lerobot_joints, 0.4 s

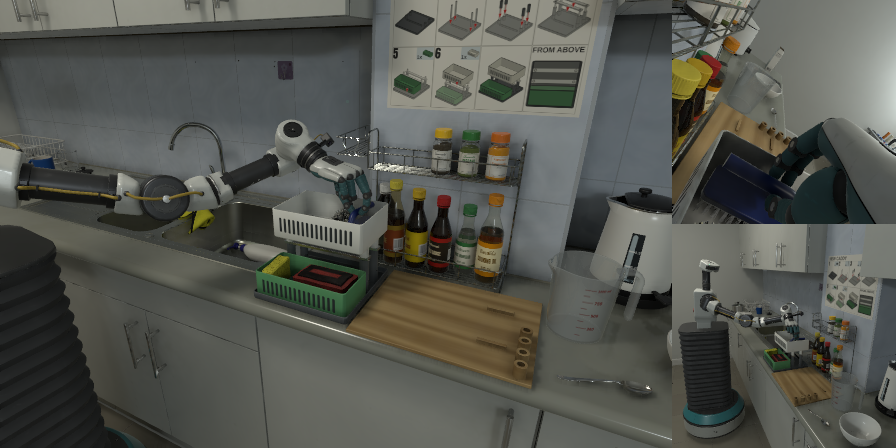R joints 67 29 39 -40 -79 67, 565 -670 1044, 2 -37 -93, -3 -93 37, 13, tips 15 31 124, 24 59 126, 7 59 125, -10 43 56, -22 42 51. Torso joints 309. Base. Camera -201 -1124 1376, 77 52 -38, 55 -83 -1
{"j1.pos": 66.7, "j2.pos": 29.2, "j3.pos": 38.7, "j4.pos": -40.3, "j5.pos": -78.6, "j6.pos": 67.4, "grip.pos": 13, "thumb_x.pos": 15.3, "thumb_y.pos": 31.1, "thumb_z.pos": 124.5, "index_x.pos": 23.5, "index_y.pos": 58.6, "index_z.pos": 125.6, "middle_x.pos": 6.8, "middle_y.pos": 58.9, "middle_z.pos": 125.1, "ring_x.pos": -9.9, "ring_y.pos": 42.7, "ring_z.pos": 55.7, "little_x.pos": -21.7, "little_y.pos": 41.6, "little_z.pos": 51.1, "t1.pos": 308.8, "forward.pos": 0.0, "left.pos": 0.0, "turn_left.pos": 0.0}

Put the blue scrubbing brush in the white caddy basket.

{"j1.pos": 66.7, "j2.pos": 29.2, "j3.pos": 38.7, "j4.pos": -40.3, "j5.pos": -78.6, "j6.pos": 67.4, "grip.pos": 33, "thumb_x.pos": 15.3, "thumb_y.pos": 23.7, "thumb_z.pos": 124.4, "index_x.pos": 23.5, "index_y.pos": 70.2, "index_z.pos": 125.5, "middle_x.pos": 6.7, "middle_y.pos": 70.1, "middle_z.pos": 125.0, "ring_x.pos": -9.9, "ring_y.pos": 41.0, "ring_z.pos": 61.5, "little_x.pos": -21.7, "little_y.pos": 40.0, "little_z.pos": 55.7, "t1.pos": 308.8, "forward.pos": 0.0, "left.pos": 0.0, "turn_left.pos": 0.0}
